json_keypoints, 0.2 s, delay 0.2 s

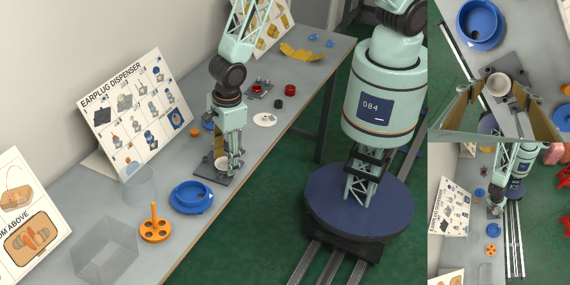R 689 -325 48, 0 0 -100, -53 -85 0, 84. Base. Camera 1810 303 1141, -67 -40 -62, -52 86 0
{"arm": {"points": [689.0, -324.7, 168.0, 716.6, -280.7, 48.0, 661.1, -368.4, 48.0]}, "base": [0.0, 0.0, 0.000]}

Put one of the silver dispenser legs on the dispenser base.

{"arm": {"points": [688.4, -323.8, 183.1, 716.5, -279.9, 63.2, 660.0, -367.6, 63.1]}, "base": [0.1, 0.0, 0.000]}
